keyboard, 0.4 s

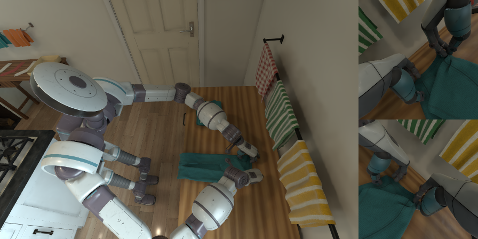R 283 1054 299, 4 100 1, 98 -4 18, 0, tips 22 55 149, 34 68 154, 6 66 152. L 302 1082 442, 3 100 -2, -94 4 34, 44, tips 21 -26 153, 30 -90 154, 5 -90 155. Base. Camera 1886, -10 81 58, 99 12 0

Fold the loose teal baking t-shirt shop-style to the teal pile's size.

R> index -1 -1 0 middle 0 -1 0 L> a3 w1 x39 thumb 2 -30 -8 index 0 20 -5 middle 1 10 -3
